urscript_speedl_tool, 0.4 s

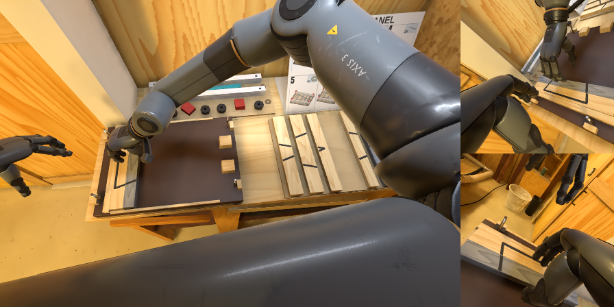R -285 574 278, -7 100 -2, -100 -7 7, 47, tips 17 15 124, 26 79 124, 6 79 125, -15 79 121. L -443 485 201, 0 100 1, -44 1 -90, 96, tips 17 13 122, 29 -106 123, 6 -107 125, -18 -107 121. Base. Head -12 63. Camera 674, 0 89 45, 100 0 0

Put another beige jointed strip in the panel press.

speedl(in_tool([-0.020, -0.030, -0.003, -0.02, -0.04, 0.31]), a=5) # right
rq_move(128) # right
set_thumb([0.000, 0.000, 0.000]) # right
set_index([0.000, 0.000, 0.000]) # right
set_middle([0.000, 0.000, 0.000]) # right
set_ring([0.000, 0.000, 0.000]) # right
speedl(in_tool([0.000, 0.000, 0.000, 0.00, 0.00, 0.00]), a=5) # left
rq_move(0) # left
set_thumb([0.000, 0.000, 0.000]) # left
set_index([0.000, 0.000, 0.000]) # left
set_middle([0.000, 0.000, 0.000]) # left
set_ring([0.000, 0.000, 0.000]) # left
set_base([0.000, 0.000, 0.000])
set_head([0.00, 0.00])
